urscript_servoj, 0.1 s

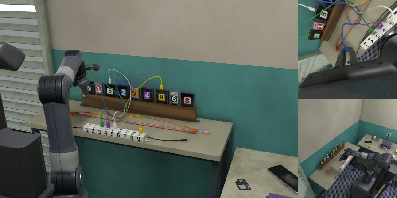R joints -20 4 78 -3 68 59, 482 141 1045, 48 12 -87, -52 -76 -39, 15. Torso joints 305. Base. Camera -868 -686 1639, 87 32 -38, 34 -94 -2
servoj([-0.3472, 0.0740, 1.3682, -0.0558, 1.1848, 1.0245])
rq_move(221)
set_torso([0.305])
set_base([0.000, 0.000, 0.0000])

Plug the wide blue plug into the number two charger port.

servoj([-0.3489, 0.0259, 1.4519, -0.1306, 1.1350, 0.9212])
rq_move(255)
